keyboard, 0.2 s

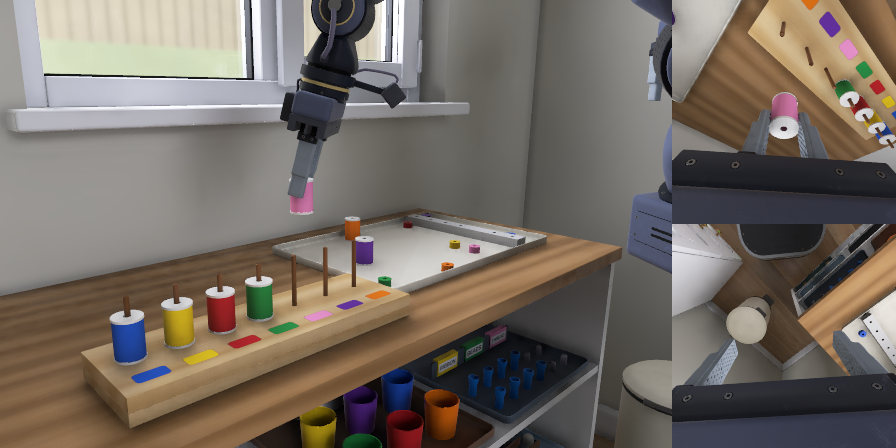R 602 -3 954, 0 100 0, -100 0 -8, 110. L -47 116 715, -25 97 5, -17 0 -99, 30. Base. Camera 289, 0 23 97, 100 0 0

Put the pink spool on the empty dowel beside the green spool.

L> a2 r6 s37 q5 x4
